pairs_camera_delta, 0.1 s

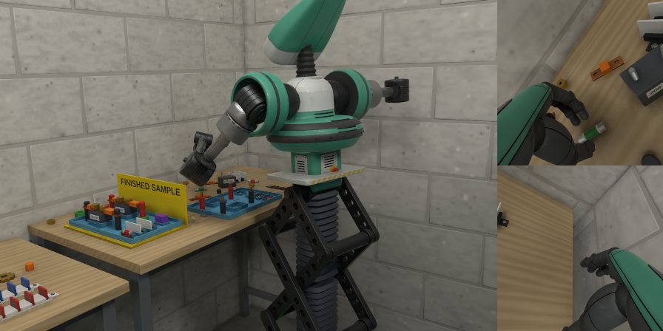R 230 -124 2106, 3 98 20, -49 -16 86, 96, tips 15 -12 123, 21 106 124, 4 106 125, -13 107 122, -28 104 102. L -200 67 1973, 3 98 20, 40 17 -90, 28, tips 15 -25 124, 24 -68 125, 6 -68 125, -10 -40 66, -22 -39 60. Base. Camera 502, -3 -98 -20

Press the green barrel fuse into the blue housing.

R: position x=+0 y=+0 z=+0 | L: position x=-3 y=+2 z=+1 rotation rx=+0.5 ry=+0.3 rz=+0.3 thumb thumb_x=+0 thumb_y=+0 thumb_z=+0 index index_x=+0 index_y=+0 index_z=+0 middle middle_x=+1 middle_y=+0 middle_z=+0 ring ring_x=-1 ring_y=+0 ring_z=-1 little little_x=+0 little_y=-1 little_z=+0
